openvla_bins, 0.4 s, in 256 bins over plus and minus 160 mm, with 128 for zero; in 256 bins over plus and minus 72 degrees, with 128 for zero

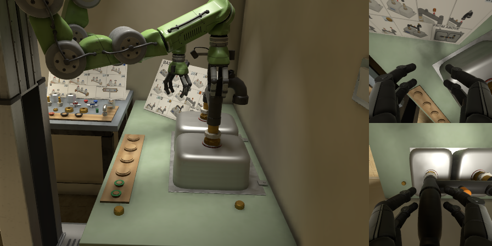R 110 -110 1087, 0 92 38, -4 -38 92, 55, tips 18 -36 147, 18 35 147, -18 35 147, -18 -36 147. L -35 -144 1517, -5 92 38, 84 25 -49, 58, tips 19 37 146, 18 -37 146, -18 -37 147, -18 37 147. Base. Camera 637, 5 -92 -38

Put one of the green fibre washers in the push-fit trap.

130 100 116 128 126 133 112 128 128 128 128 128 128 128 128 128 128 128 128 128 128 128 128 128 128 117 128 128 128 128 128 128 128 128 128 128 128 128 128 128 128
